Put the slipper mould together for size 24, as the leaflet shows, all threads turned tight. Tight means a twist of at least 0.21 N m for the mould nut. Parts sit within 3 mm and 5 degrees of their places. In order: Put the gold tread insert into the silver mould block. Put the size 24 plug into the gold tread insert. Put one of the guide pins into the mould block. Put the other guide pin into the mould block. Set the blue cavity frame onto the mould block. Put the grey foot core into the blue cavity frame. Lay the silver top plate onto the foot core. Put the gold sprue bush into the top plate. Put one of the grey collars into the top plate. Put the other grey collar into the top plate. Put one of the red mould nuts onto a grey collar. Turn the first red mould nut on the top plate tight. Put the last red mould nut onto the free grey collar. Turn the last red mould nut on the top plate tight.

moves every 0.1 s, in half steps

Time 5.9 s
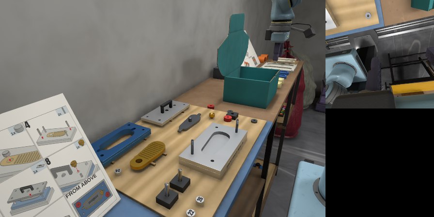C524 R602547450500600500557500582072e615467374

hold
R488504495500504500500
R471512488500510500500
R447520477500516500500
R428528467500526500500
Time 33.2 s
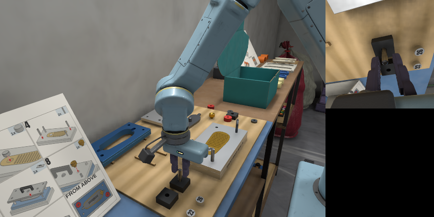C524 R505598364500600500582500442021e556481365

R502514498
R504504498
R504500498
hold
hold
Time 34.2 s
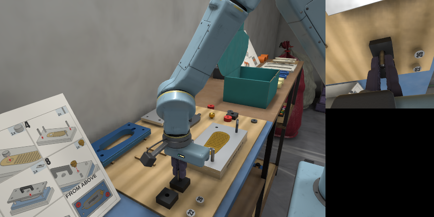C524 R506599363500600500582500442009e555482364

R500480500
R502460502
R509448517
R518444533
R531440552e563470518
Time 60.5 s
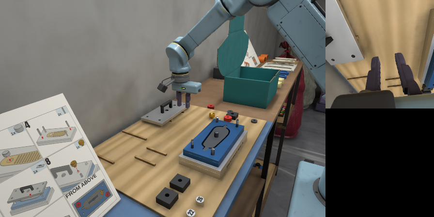C524 R514586448500600500582500443025e566492402

R452502589
R452502587
R455500583
R459500576
R468502556500500502500
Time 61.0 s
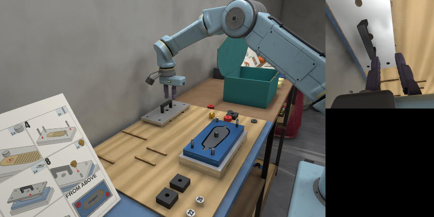C524 R502586471500600500582499443025e556511414

R477500539
R489498521
hold
hold
R500500500
R500502500
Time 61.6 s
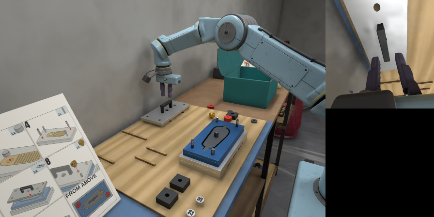C524 R499586476500600499582500443025e553518417

R500514500
R500526500
R500538500
R500542500502502498500e501514510
R500538500e501514510
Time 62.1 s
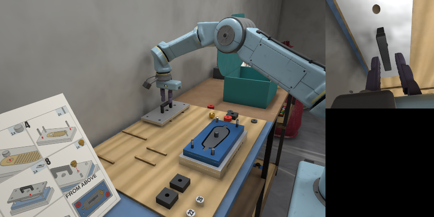C524 R499592476500600500582500443025e553520419

R500530500500500500491e502510504
R502516498
R504504496
hold
hold
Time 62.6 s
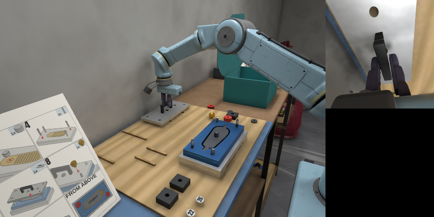C524 R500598476500600500582500442016e554521419

hold
R500500500500500500492
hold
hold
hold
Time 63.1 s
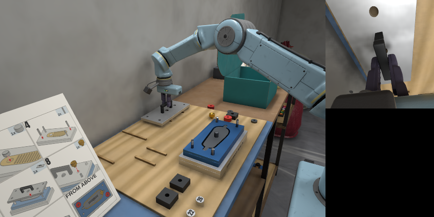C524 R500598475500600500582500442014e554521419

R500494500
R500486500
R507474488
R516462469
R530460446
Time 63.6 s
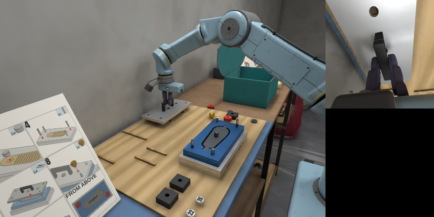C524 R502593471500600500582500442014e555516417

R539456428
R545456417
R548460415
R548466413
R548464413
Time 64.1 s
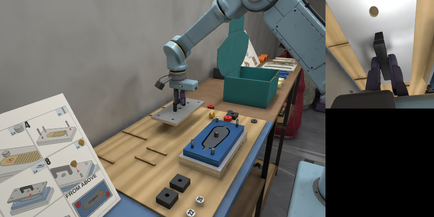C524 R514584449500600500582500442014e565493403

R546464411
R548464413
R548466413
R548470413e546452443
R548476411
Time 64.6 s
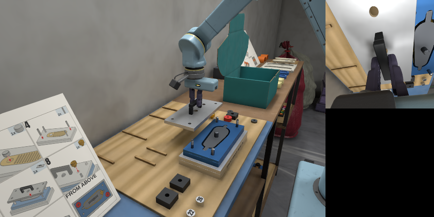C524 R526577425500600500582501442014e577477386

R550482413
R548488413
R543492421
R534498436
R523504457
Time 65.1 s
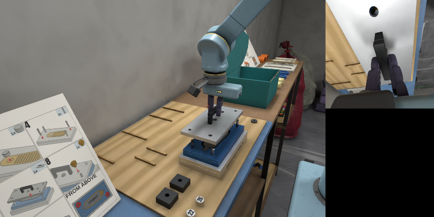C524 R537576404499600500582501442014e587469371

R512506477
R505502490
hold
R500496500500500498500
hold
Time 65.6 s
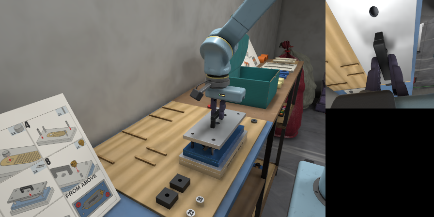C524 R538577402500600500582500442014e587469370

hold
R502496502
R502500502
R500504500
R500506500
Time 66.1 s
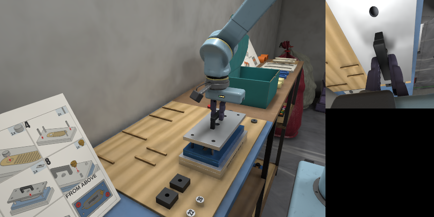C524 R538578402500600500582500442014e586469371

R500504500
R500500500
R500498500
R500498500
R500500500
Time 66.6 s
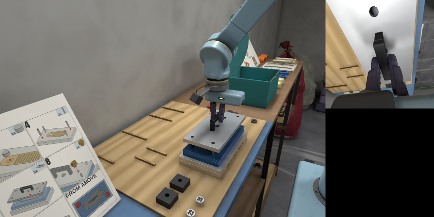C524 R538580402500600500582500442014e585469372

R500502498
R500504498
R500504500
R500504500
R502502500
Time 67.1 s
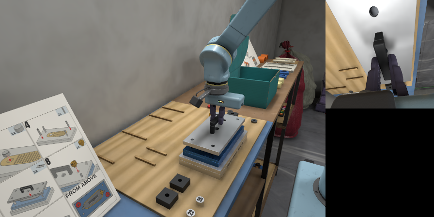C524 R538582402500600500582500442014e584470373

R500502500
R500500500
R498498500
R500496498
hold
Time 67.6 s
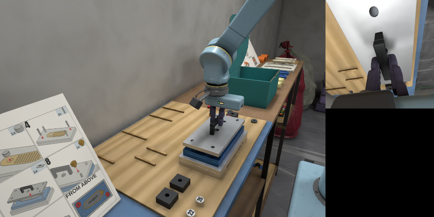C524 R538583402500600500582500442014e583470373

R502498498500500500500
R502498500
hold
R502498502
R500496502
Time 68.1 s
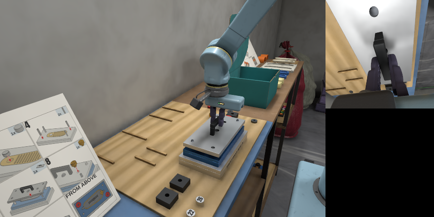C524 R538584402500600500582500442014e583470374

R498498500
R498500500
R500504500
R500504500
R500504498
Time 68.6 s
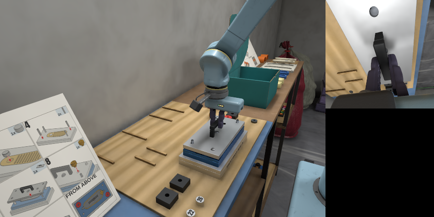C524 R538585402500600500582500442014e582471375

R500504498
R502502500
hold
hold
R500494500
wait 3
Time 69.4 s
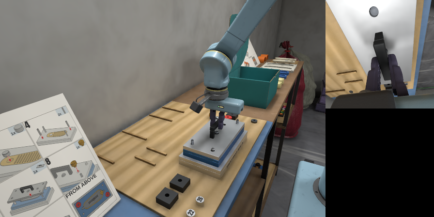C524 R538586402500600500582500442014e582471375

R500500500500500500511
hold
hold
hold
hold
R498500502
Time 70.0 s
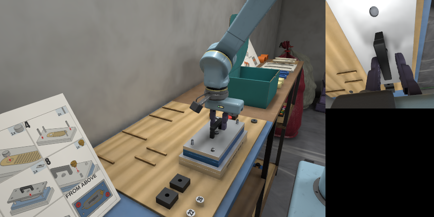C524 R538586402500600500582500442025e582471375

R496492502
R498476502
R500464504500488502500
R503460516500464502500
R506466530500440500500
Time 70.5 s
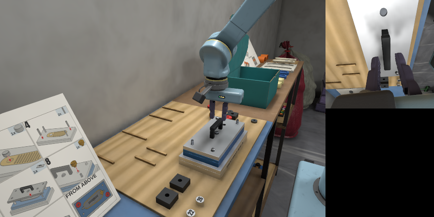C524 R538578405499600500591501458025e586470373

R511482545500422498500
R512496555500414500511
R514508559500410500500
R516516559500406500500
R514520559500404500500e512520559
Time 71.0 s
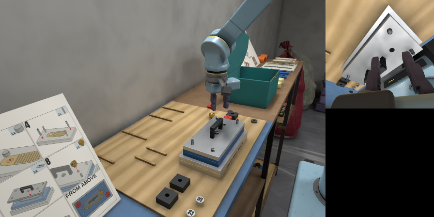C524 R542579420500600499592500538036e589472382

R514522559500402500500
R514524561500400500500
R514526561500398500500
R514524561502398502500
R516524561502396502500
